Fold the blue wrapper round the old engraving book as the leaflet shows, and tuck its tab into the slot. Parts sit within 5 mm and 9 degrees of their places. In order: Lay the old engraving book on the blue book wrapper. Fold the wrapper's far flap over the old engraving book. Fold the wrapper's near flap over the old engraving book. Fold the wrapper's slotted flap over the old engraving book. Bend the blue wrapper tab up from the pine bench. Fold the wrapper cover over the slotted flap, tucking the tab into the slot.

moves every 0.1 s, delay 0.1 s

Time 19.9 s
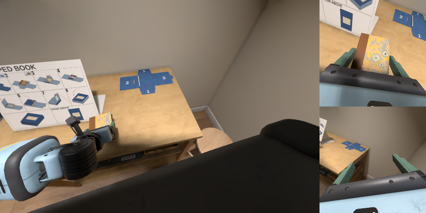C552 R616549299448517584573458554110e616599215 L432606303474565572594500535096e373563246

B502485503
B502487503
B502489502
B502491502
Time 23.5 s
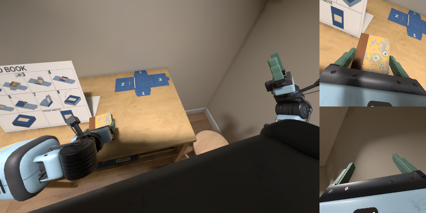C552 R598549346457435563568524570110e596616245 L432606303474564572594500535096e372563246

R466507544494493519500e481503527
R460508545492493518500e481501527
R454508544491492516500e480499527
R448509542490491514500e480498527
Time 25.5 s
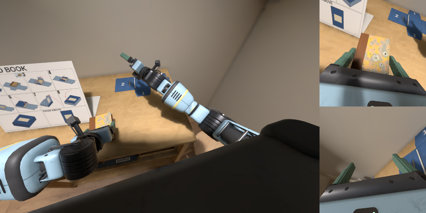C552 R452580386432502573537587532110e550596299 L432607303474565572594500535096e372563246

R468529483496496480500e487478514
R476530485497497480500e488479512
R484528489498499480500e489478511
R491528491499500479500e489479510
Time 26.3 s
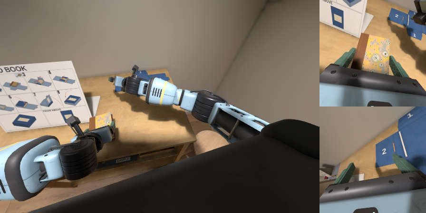C552 R437602377443544569578555529110e540578309 L432607303474565572594500535096e372563246

R512513505502503483500e492483505
R514511506502503485500e493485504
R515508507502504486500e494486503
R515506507502504487500e494487503
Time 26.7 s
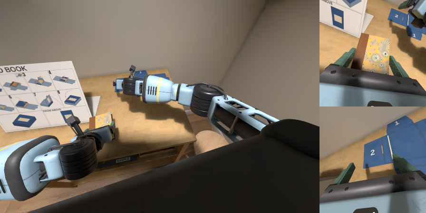C552 R443609379461555574592529526110e536571311 L432607303474564572594500535096e372563246

R515503508503503488500e495488503
R515501508503503489500e496489502
R514500507502504491500e496490502
R512499506502503492500e497492502
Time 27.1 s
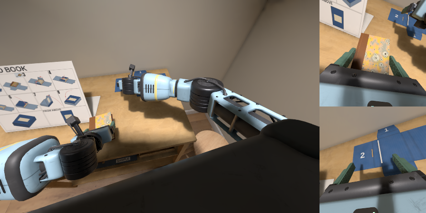C552 R449611382475558578597511522110e534565312 L432607303474564572594500535096e372563246

R510499506502502493500e498493501
R509499505502502495500e498493501
R507498504501502496500
R505499502501502497500
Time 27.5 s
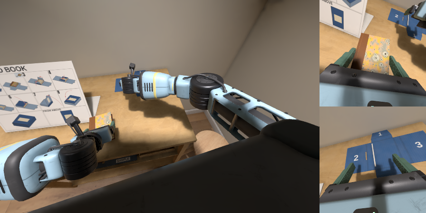C552 R454610385483557580598502519110e533562313 L432606303474564572594500535096e372563246

R503500501
hold
R500500500
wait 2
R497511506500500500493
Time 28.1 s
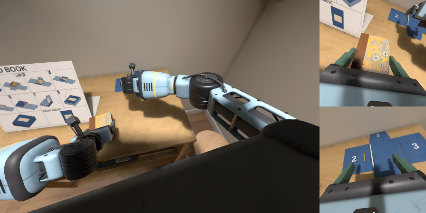C552 R455610385486557581598500518110e533561313 L432606303474564572594500535096e372563246

R494522511
R493525512500500500493
R493522511
R496519507500500500493
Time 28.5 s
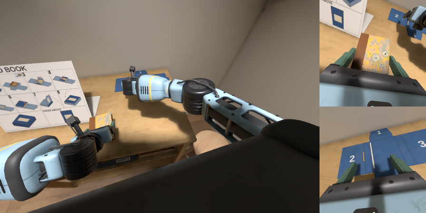C552 R453618389486557581598500517097e526565309 L432606303474565572594500535096e372563246

R499515504
R500508502500500500493
hold
R501502500500500500493
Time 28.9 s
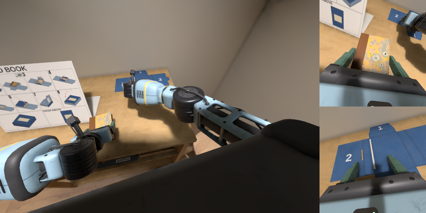C552 R451624391486557581598500518083e519568304 L432606303474564572594500535096e372563246

hold
R501501500500500500493
hold
R501501500500500499493
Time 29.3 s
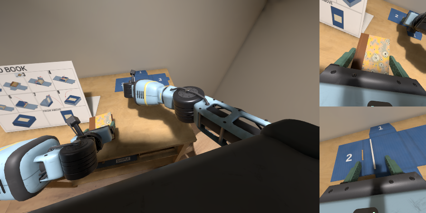C552 R451624391485557581598501518070e520569305 L432606303474564572594500535096e372563246

hold
R501501500499500499493
hold
R501501500500500500493
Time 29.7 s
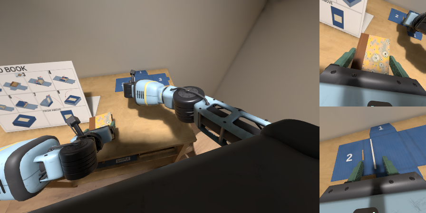C552 R451624391485557581598500518055e520569305 L432606303474564572594500535096e372563246

hold
R501501500500500500493
hold
R500501500499500499493
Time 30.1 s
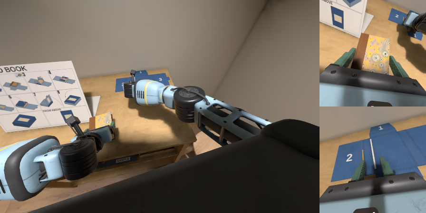C552 R452624391485557581598500518041e520569305 L432606303474564572594500535096e372563246

hold
R500501500500500500493
hold
R501501500500500500493
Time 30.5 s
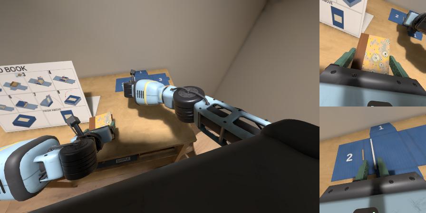C552 R452624391485557580598500518028e520569305 L432606303474564572594500535096e372563246

hold
R500501500500501500493
hold
R500501500500500500495
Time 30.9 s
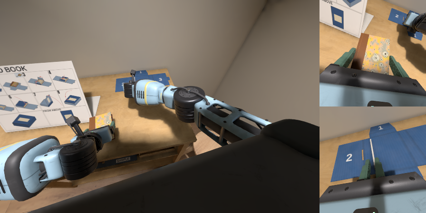C552 R452624391485557581598500518013e520569305 L432606303474564572594500535096e372563246

R500501500
R500501500499500500497
hold
hold
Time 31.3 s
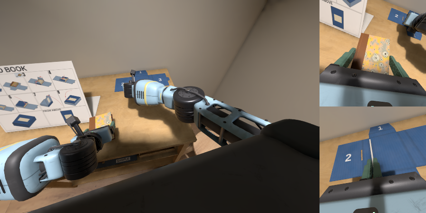C552 R452624392485557581598500518005e520569305 L432606303474564572594500535096e372563246

hold
hold
R500501500500500499504
hold
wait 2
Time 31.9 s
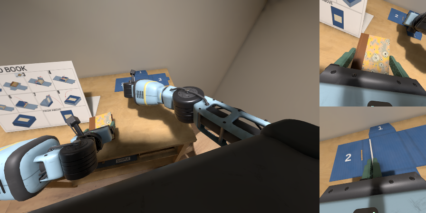C552 R452624392486557581598500517004e519569304 L432606303474564572594500535096e372563246

hold
R502502488500498500500
R505502476500497500500
R509502468499497500500
R510502461498496500500
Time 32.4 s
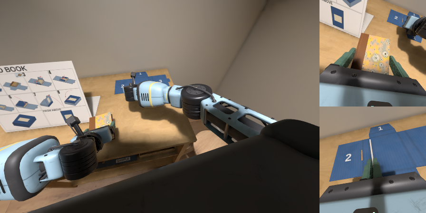C552 R453624387484556581598500520005e527569308 L432606303474564572594500534096e372563246

R511502456498495500500e534499512
R512503454499495500500e530499509
R512502453499495500500
R511502452498495499500
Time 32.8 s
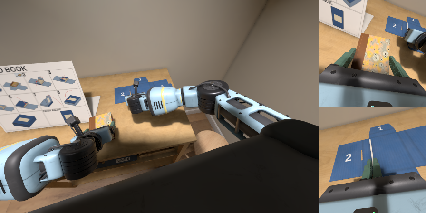C552 R457624369478556580597500526005e542569313 L432606303474564572594500534096e372563246

R511502453498496499500
R512502453499495499500
R512502453499495499500
R511502454499495500500
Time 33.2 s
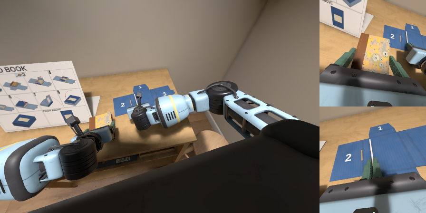C552 R462623348473556578594500533005e551571314 L432606303474564572594500534096e372563246

R511502453498495500500e508504499
R511502453498495499500
R511501453499495499500
R512501454499495500500
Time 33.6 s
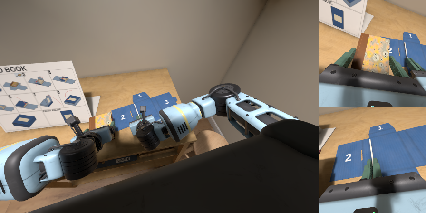C552 R467623325466557575591500541005e555573313 L432606303474564572594500535096e372563246

R511501457499496500500
R509501463499496499500
R506501474499497499521
R503501488
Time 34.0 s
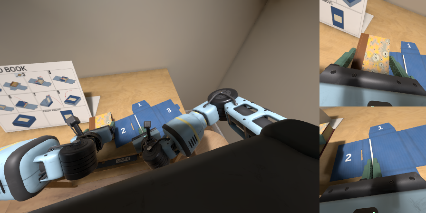C552 R472624308461557572588500547005e556578312 L432606303474564572594500535096e372563246

R500501497500500500500
hold
hold
hold
R500498501 L500497500
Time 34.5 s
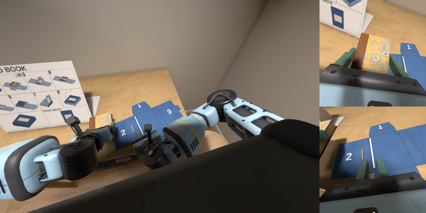C552 R472624306461557572588500547026e555579311 L432606303474564572594500535096e372563246

R500490502501500500500e505498495 L500489500e501502493
R499479502e510494489 L500479501501500500500e502500487
R499474501e511489487 L500474500e503493486
R500476500e510489487 L500475500501500501500e504491487
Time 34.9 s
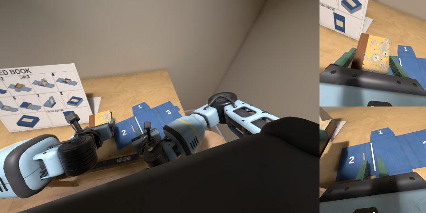C552 R471622309461556573588500547026e557583311 L432605306474564572594499535096e371568246

R500480500e510490485 L500480500e504491487
R500488499e510491483 L501489499499500500500e505491485
R500498498499500500500e508500485 L501499498e504500487
R501504498e505506492 L500503498499500499500e502506493
